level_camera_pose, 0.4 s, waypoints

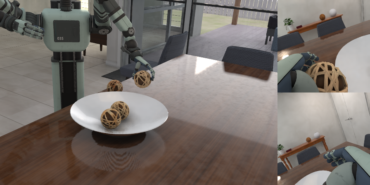R -391 263 1288, 92 29 26, 29 -6 -96, 81, tips 13 -10 103, 18 89 104, 3 90 105, -11 90 102. L 39 508 1463, -13 83 -54, -91 11 40, 81, tips -2 6 102, 18 -104 94, 2 -93 101, -13 -91 99. Camera 669, 2 37 93, 100 -5 0
R402566572592529526529494404081t500500500i500500500m500500500r500500500 L510627616487583446409511540081t500500500i500500500m500500500r500500500

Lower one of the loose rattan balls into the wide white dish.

L507624578481582446411509545077t500493501m500502500r500503501
